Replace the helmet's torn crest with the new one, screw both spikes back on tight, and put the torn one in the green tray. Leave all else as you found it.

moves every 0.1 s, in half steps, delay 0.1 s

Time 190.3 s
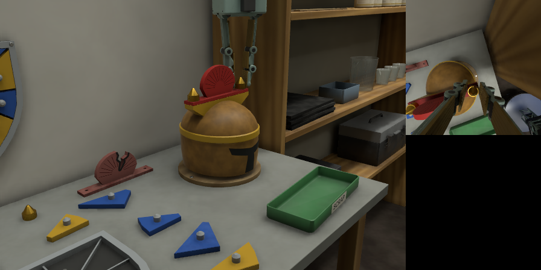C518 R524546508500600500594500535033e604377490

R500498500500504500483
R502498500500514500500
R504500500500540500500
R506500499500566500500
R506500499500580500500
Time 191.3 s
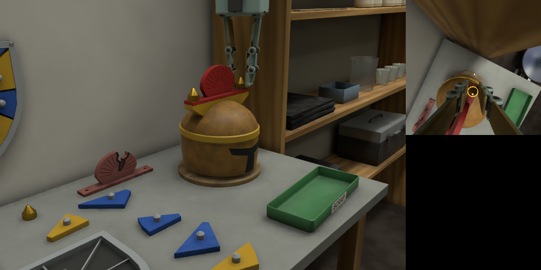C518 R526546508500600501582500443027e606375490

R503500494498582500500
R503500492500582500500
R501500492500582500500
R501500492498582500500
R499502492498582500500
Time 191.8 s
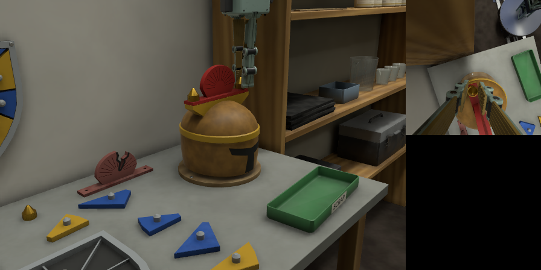C518 R527546506500600501520500402027e606375489

R499502492498582500500
R497502492498570500500
R498502496498538500500
hold
hold
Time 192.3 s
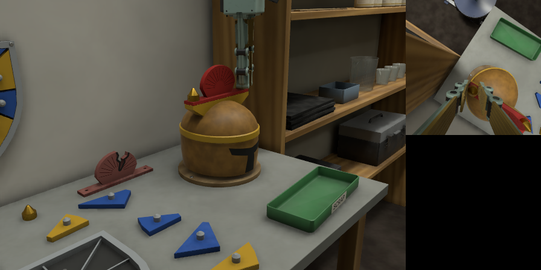C518 R527546505500600500466500406027e606375489

R500500500500500500500
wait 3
R500500500500498500510
R500500500500496500506
R500500500500488500500
R500500502500460502500
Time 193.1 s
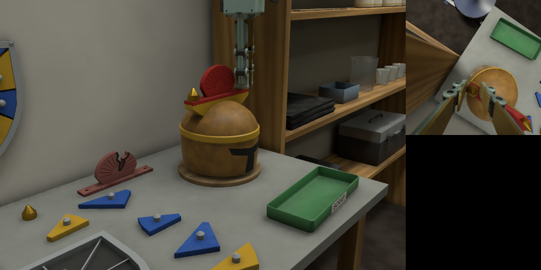C518 R527546505500600500469500405033e606375489

R501502506500434500500
R501500508500420500500
R499500508500418500500
R499498508500416500500
R497500508500418500500
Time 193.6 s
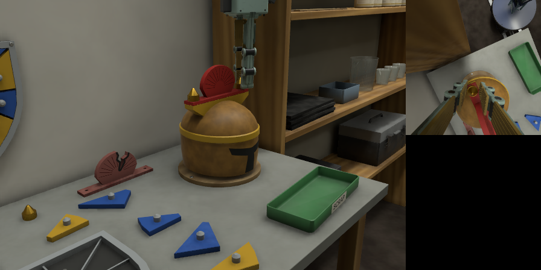C518 R527546506500600500538500407033e606375490

R495502507500418500500
R495500507500418500500
R494500505500418500500
R494500505500418500500
R492500503500418500500
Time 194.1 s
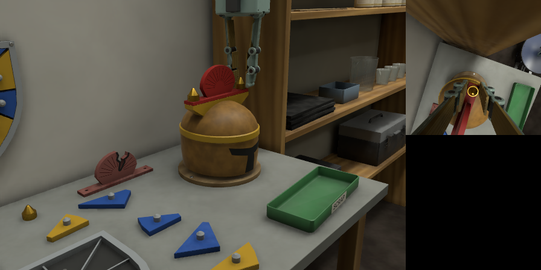C518 R526546508500600500588500452033e605376490

R492500503500418500500
R492502501500418500500
R492500499500418500500
R494500499500432502500
R496500500500462502500
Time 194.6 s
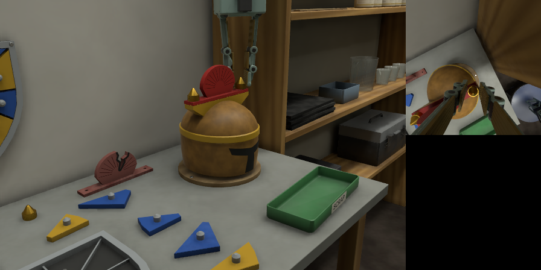C518 R524546508500600500596500530033e604377491

R500500500
R500500500500500500500
hold
R500500500500502500483
R500500500500506500500
R502500500500520500500
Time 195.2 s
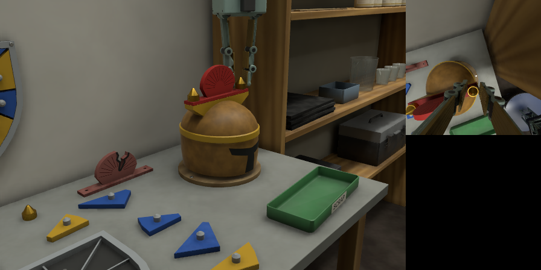C518 R524546508500600500594500534028e604377491

R502500500500548500500
R506500501500572500500
R506500499500582500500
R506500499500584500500
R506500497500582500500
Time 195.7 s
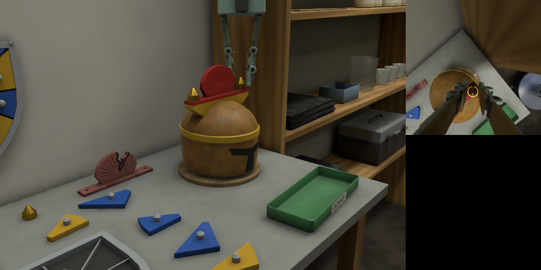C518 R525546508500600500598500481026e605376491

R506500495500582500500
R506500495500584500500
R505500493500584500500
R503500494500582500500
R503500492500582500500
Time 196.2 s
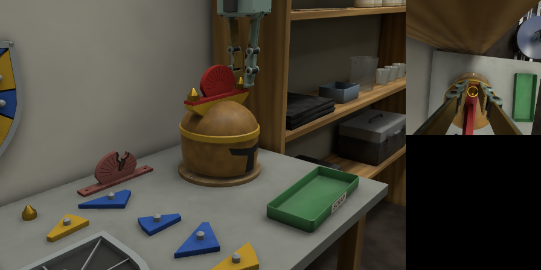C518 R527546507500600500557500418026e606375490

R501500492498582500500
R501500492498582500500
R499500492500582500500
R499500492500582500500
R497500492498560500500
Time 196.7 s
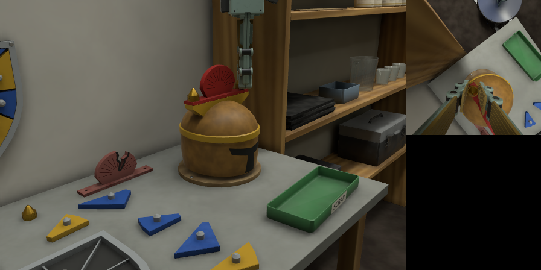C518 R527546505500600501485501401026e606375489

R500500496498528502500
hold
hold
R500500500500494498510
R500500500500486498506
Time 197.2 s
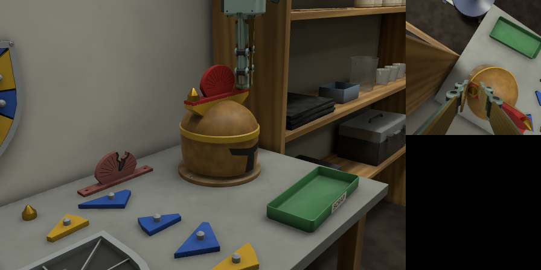C518 R527546505499600500466500406026e606375488

R500500502498460500500
R501500506498434500500
R501500508500420500500
R499500508500418500500
R499500508500418500500
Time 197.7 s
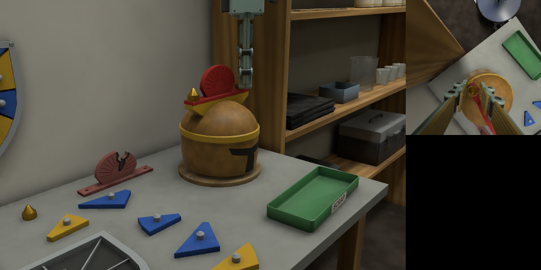C518 R527546506500600500515500401033e606375489

R497500508500418500500
R497500506500416500500
R495500507500418500500
R495500507500418500500
R492500505500418500500
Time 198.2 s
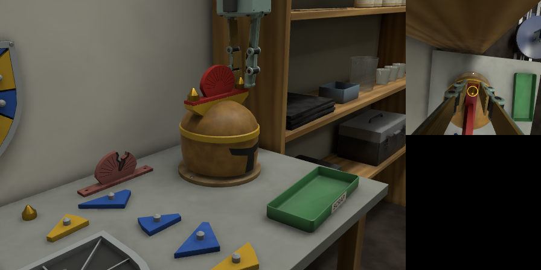C518 R526546507500600500579500439033e605376491

R492500503500418502500
R492500501500418502500
R492500501502418500500
R492500501502418500500
R494502499500430500500
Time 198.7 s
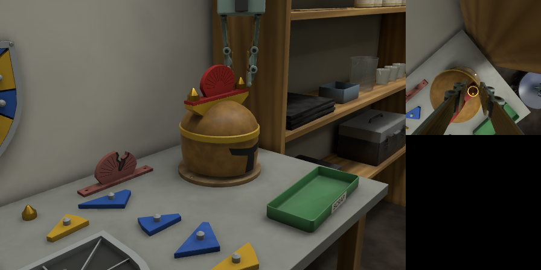C518 R524546508500600500600500503033e605377491

R498500500500462500500
hold
hold
R500500500
R500500500500502500483
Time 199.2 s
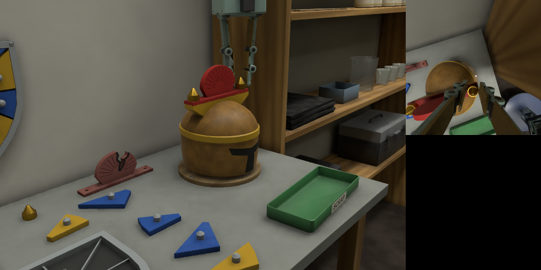C518 R524546508500600500594500534033e604377490

R500500500500504500500
R502500500500518500500
R504500500500548500500
R506500499500572502500
R506500499500582502500
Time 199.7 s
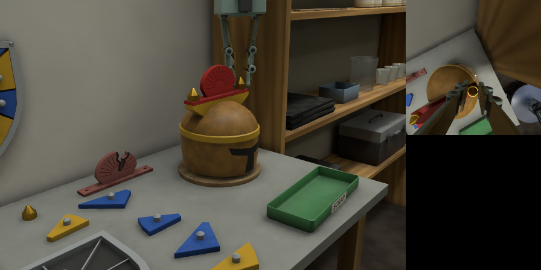C518 R525546508500600500600500504025e605376491

R506500499500584500500
R506500497498584500500
R506500495498584500500
R506500495500582500500
R503500494500582498500
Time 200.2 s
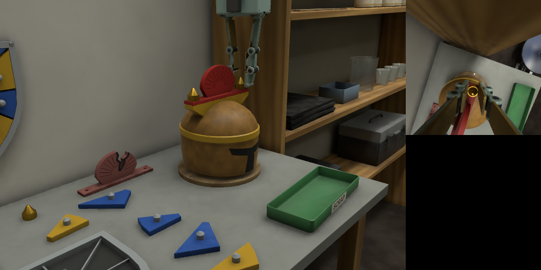C518 R527546507499600500575501433025e606375490

R503500494498582500500
R503500492498582500500
R501500492498582500500
R501500492498582500500
R499500492498582500500
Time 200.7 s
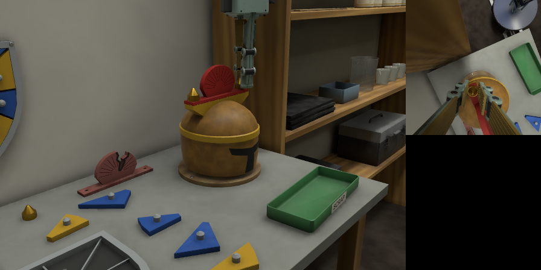C518 R527546506500600501509501400025e606375489

R497500490498582500500
R497500492498562500500
R498500496498530500500
hold
hold
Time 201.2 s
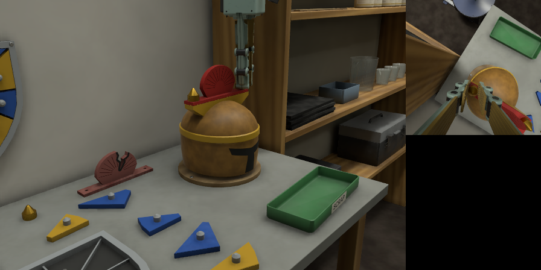C518 R527546505500600501465501406025e606375488

R500500500498494500510
R500500500498486500508
R500500502498460500500
R501500506500432500500
R501500508500420500500
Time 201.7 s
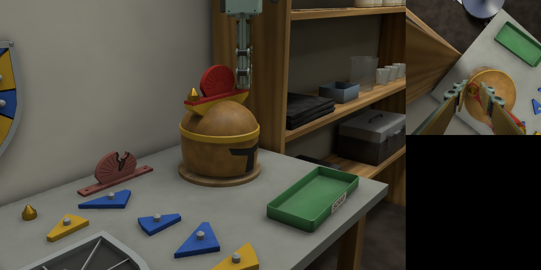C518 R527546505500600500485500401033e606375489

R501500508500418500500
R499500508500418500500
R497500508500416500500
R495502507500418500500
R495502507500418500500
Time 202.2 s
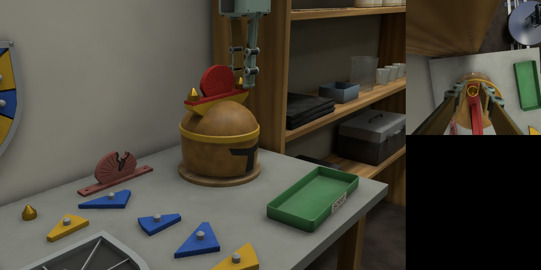C518 R527546507500600500558500418033e606375490

R494500505500418500500
R494498505500418500500
R492500503500418502500
R492500503500418502500
R492500501500418500500
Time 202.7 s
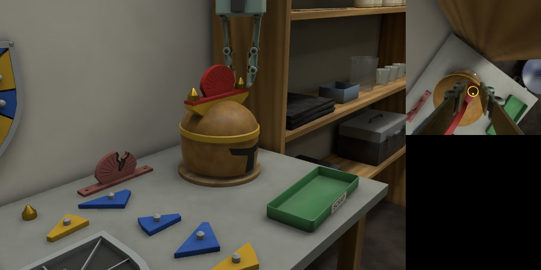C518 R525546508500600500599500488033e605376491

R492500499500418500500
R494502499500430500500
R498500500500462500500
R498500500
hold
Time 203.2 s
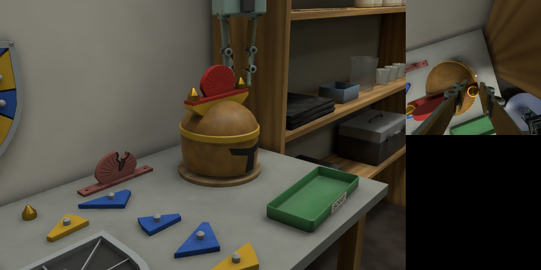C518 R524546508500600500594500535033e604377491

hold
R502500500500504500483
R502500500500512500500
R504500502500540500500
R506500501500566500500
R506500499500580500500
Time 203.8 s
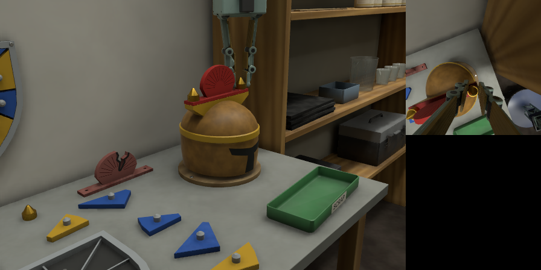C518 R524546508500600500599500515026e604377491

R506500499500584500500
R506500497500584500500
R506500497500582500500
R506500495500582500500
R506500495500582500500
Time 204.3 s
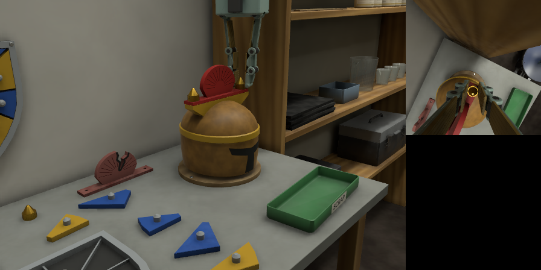C518 R526546508500600500582500443026e605376490

R503500494500582500500
R503500494500582498500
R503500492500582498500
R501500492500582500500
R501500492498582502500
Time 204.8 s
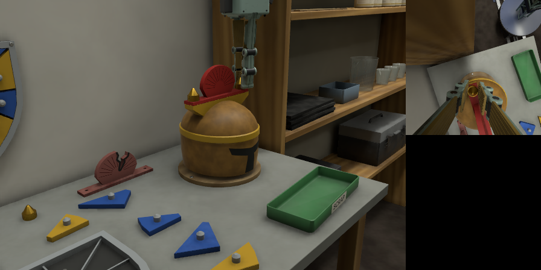C518 R527546506500600501520500402026e606375489

R499500492498582500500
R499500492498570498500
R498500496498538500500
R500500498
hold
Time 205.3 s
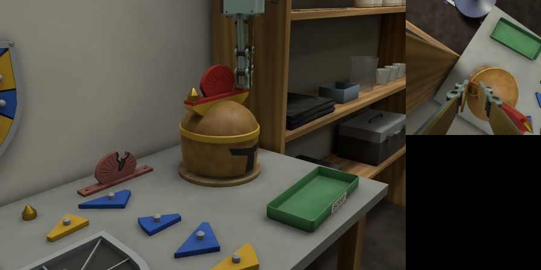C518 R527546505500600500466500406025e606375489

R500500498500500500500
hold
hold
R500500500
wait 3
R500500498500496500510
R500498500500488500508
R498498502500462500500
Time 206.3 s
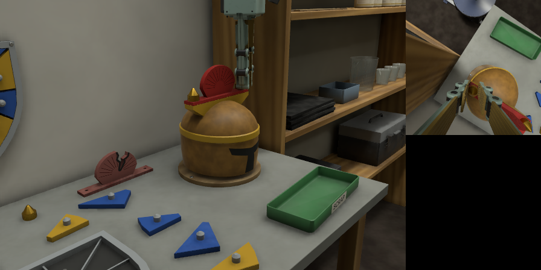C518 R527546505500600500468500405028e606375489

R499500506500434500500
R499500506500422500500
R499500506500420500500
R499500506500420500500
R497502506500420500500
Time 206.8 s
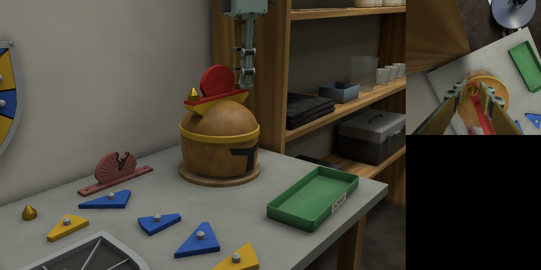C518 R527546506500600500528500404033e606375489

R497500506500420500500
R494498505500420500500
R494500503500420500500
R494502503502420500500
R494500503502420500500
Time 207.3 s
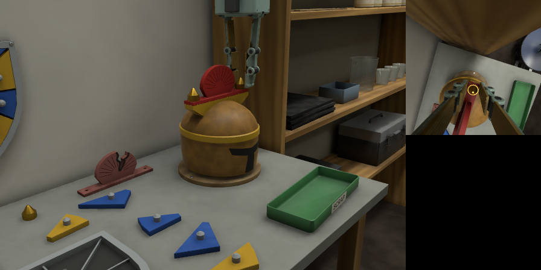C518 R525546507500600500589500455033e605376490

R494500501500420500500
R496500498500422500500
R496500498500426500500
R498500498500452500500
hold
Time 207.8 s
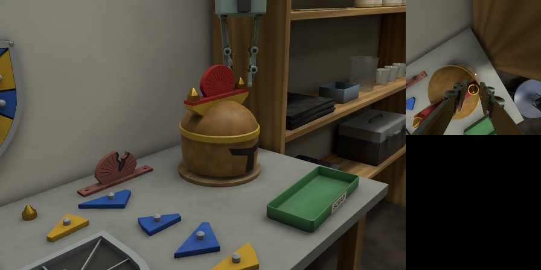C518 R524546507500600500598500518033e604377490

hold
hold
R500500500500504500483
R500500500500512500500
R502500500500538500500
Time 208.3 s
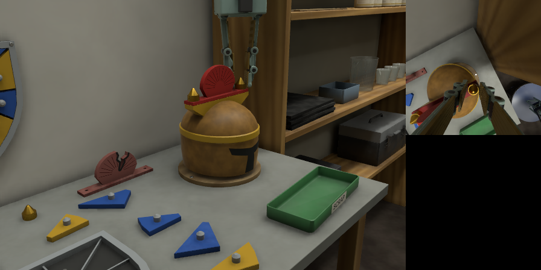C518 R524546507500600500599500515030e604377490

R504500500500566500500
R502500500500580502500
R504500500500582502500
R504500498500582500500
R502500498500582500500
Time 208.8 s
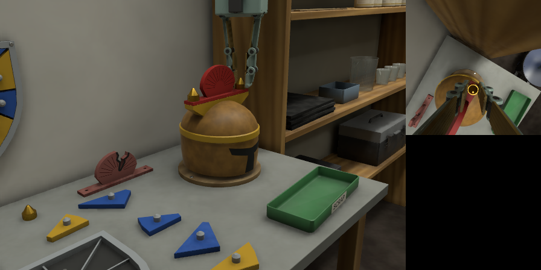C518 R525546507500600500590500456026e605376490

R502500496500582500500
R502500496500582500500
R502500496500582500500
R502500496500582500500
R501500494500582500500
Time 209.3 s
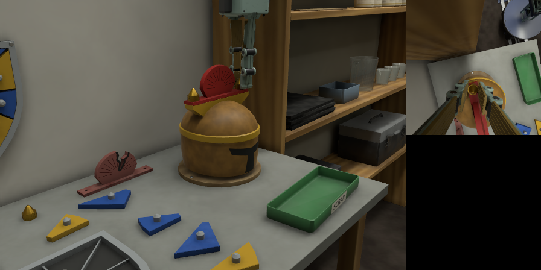C518 R526546506500600500535500406026e605376489

R499500494500582500500
R499500494500568500500
R500500496500536500500
R502500498498512500500
hold
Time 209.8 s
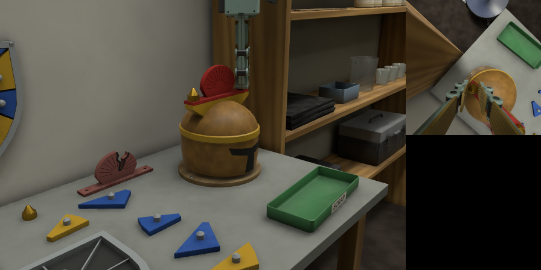C518 R526546505500600500482500402026e605376489

hold
R502500498500496500510
R502500498500488500506
R502498500500460498500
R500498504500432498500
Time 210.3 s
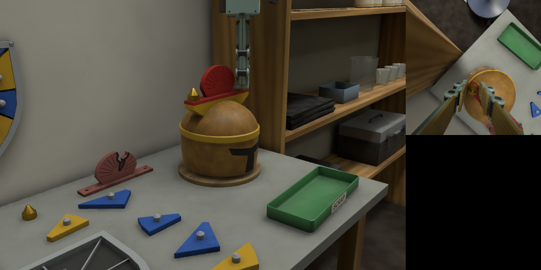C518 R526546505500600500494500400033e605375489

R499500506500420500500
R498502504500418500500
R498500504500418500500
R498500504500416500500
R496500504500418500500
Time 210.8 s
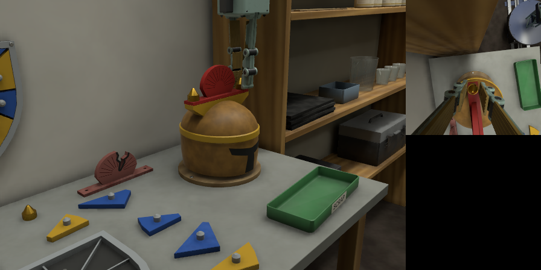C518 R526546506500600500558500418033e605376489

R496500502500418500500
R496500502500418500500
R496500502500418500500
R494500503500420500500
R494502501500420500500
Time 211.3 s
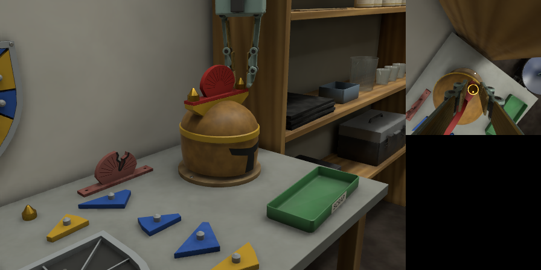C518 R525546507500600500599500488033e605376490

R498500500500434500500
R500500500500464500500
R500500500
hold
hold
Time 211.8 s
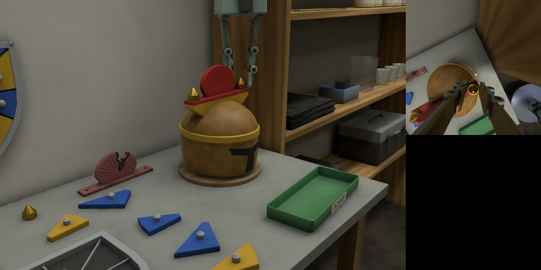C518 R524546507500600500598500519033e604377490

R500500500500502500483
hold
hold
hold
hold
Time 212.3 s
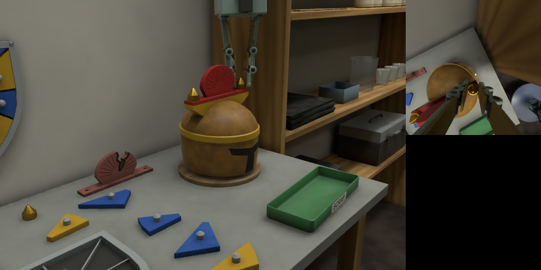C518 R525546507501600500598500518026e604377490

hold
R498500500500504502500
R500500500500512502500
R500500500500500500500
hold
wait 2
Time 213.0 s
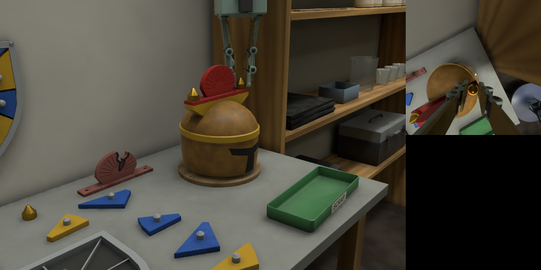C518 R525546507501600500598499518026e604377490

hold
R500500500500526500500
R502500502500550502500
R504500502500564502500
R502500502500562500500
R502500502500546500500
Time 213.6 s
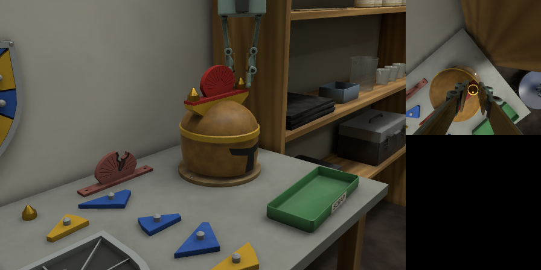C518 R525546507500600500599500490026e605376490

R502498500500530500500
R500498500500522500500
R500498500500522498500
R500500500500522498500
R502500500500524500500
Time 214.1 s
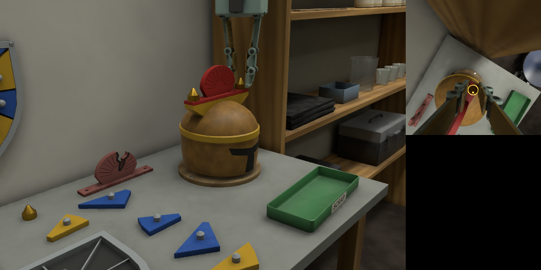C518 R525546507500600500592499460027e605376490

R502500500500524502500
R502500500500524500500
R500500500500522498500
R500500500500522498500
R500500500500522500500
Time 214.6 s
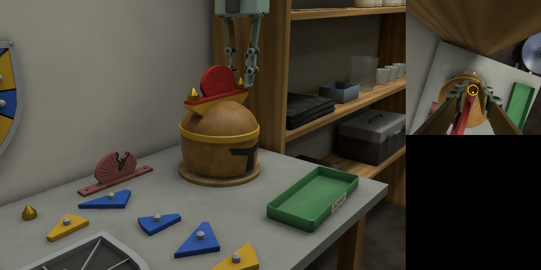C518 R526546507500600500583500444027e605376490

R500500500500524502500
R502498498500538500500
R502498498500554500500
R502498498500560498500
R502498498500556500500
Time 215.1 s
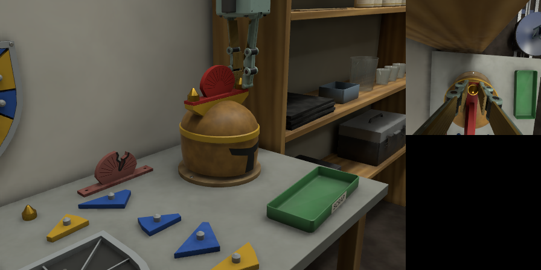C518 R526546506500600500558500418026e605376490

R500500500500498500500
hold
hold
hold
hold
